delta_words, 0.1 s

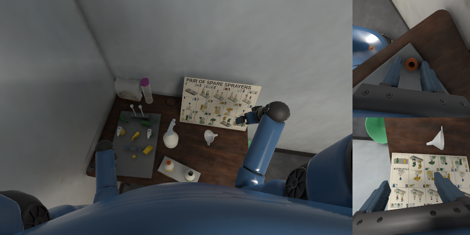R 341 712 366, -1 94 34, -100 2 -9, 94. L -372 959 206, -21 97 -15, -60 0 80, 41. Base. Camera 990, 0 88 47, 100 0 0

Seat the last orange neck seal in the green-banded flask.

R right 0 L left 1 down 2 tipaway 0 B500500500
